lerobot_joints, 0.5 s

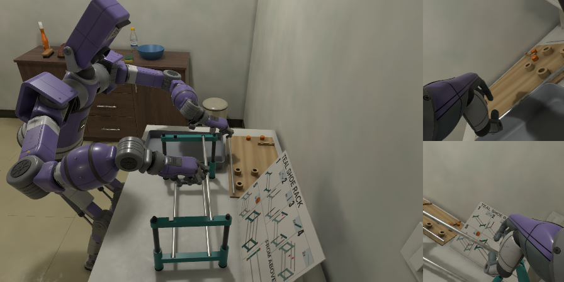R joints 90 67 -40 91 85 -52 1, 630 -336 248, 32 23 -92, 89 25 37, 15, tips 18 26 107, 18 68 108, 6 43 74, -10 40 66. L joints 101 38 -82 99 19 -78 75, 648 163 89, 28 19 -94, -94 -14 -30, 12, tips 18 -28 107, 18 -66 108, 6 -43 74, -10 -40 66. Torso joints 364. Base. Camera 780 -963 830, -14 82 -56, 98 20 4
{"right_j1.pos": 90.1, "right_j2.pos": 66.5, "right_j3.pos": -40.4, "right_j4.pos": 90.5, "right_j5.pos": 84.5, "right_j6.pos": -51.7, "right_j7.pos": 0.7, "right_grip.pos": 15, "right_thumb_x.pos": 17.7, "right_thumb_y.pos": 25.7, "right_thumb_z.pos": 106.8, "right_index_x.pos": 17.6, "right_index_y.pos": 67.6, "right_index_z.pos": 107.8, "right_middle_x.pos": 5.7, "right_middle_y.pos": 43.5, "right_middle_z.pos": 73.9, "right_ring_x.pos": -9.8, "right_ring_y.pos": 40.3, "right_ring_z.pos": 65.8, "left_j1.pos": 101.3, "left_j2.pos": 38.2, "left_j3.pos": -82.3, "left_j4.pos": 99.4, "left_j5.pos": 19.1, "left_j6.pos": -78.2, "left_j7.pos": 74.6, "left_grip.pos": 13, "left_thumb_x.pos": 17.7, "left_thumb_y.pos": -27.7, "left_thumb_z.pos": 106.8, "left_index_x.pos": 17.9, "left_index_y.pos": -66.5, "left_index_z.pos": 107.9, "left_middle_x.pos": 6.1, "left_middle_y.pos": -43.3, "left_middle_z.pos": 74.4, "left_ring_x.pos": -10.0, "left_ring_y.pos": -40.3, "left_ring_z.pos": 65.8, "t1.pos": 364.1, "forward.pos": 0.0, "left.pos": 0.0, "turn_left.pos": 0.0}

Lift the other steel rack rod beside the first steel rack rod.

{"right_j1.pos": 90.0, "right_j2.pos": 66.5, "right_j3.pos": -40.4, "right_j4.pos": 90.5, "right_j5.pos": 84.5, "right_j6.pos": -51.6, "right_j7.pos": 0.7, "right_grip.pos": 16, "right_thumb_x.pos": 17.6, "right_thumb_y.pos": 25.0, "right_thumb_z.pos": 107.5, "right_index_x.pos": 17.7, "right_index_y.pos": 67.5, "right_index_z.pos": 107.1, "right_middle_x.pos": 5.7, "right_middle_y.pos": 43.5, "right_middle_z.pos": 74.0, "right_ring_x.pos": -9.8, "right_ring_y.pos": 40.8, "right_ring_z.pos": 65.5, "left_j1.pos": 96.6, "left_j2.pos": 36.8, "left_j3.pos": -85.2, "left_j4.pos": 95.2, "left_j5.pos": 13.4, "left_j6.pos": -73.6, "left_j7.pos": 78.9, "left_grip.pos": 13, "left_thumb_x.pos": 17.7, "left_thumb_y.pos": -27.6, "left_thumb_z.pos": 106.8, "left_index_x.pos": 17.9, "left_index_y.pos": -66.5, "left_index_z.pos": 108.0, "left_middle_x.pos": 6.1, "left_middle_y.pos": -43.4, "left_middle_z.pos": 73.9, "left_ring_x.pos": -10.0, "left_ring_y.pos": -40.2, "left_ring_z.pos": 65.9, "t1.pos": 364.7, "forward.pos": 0.0, "left.pos": -0.1, "turn_left.pos": 0.0}
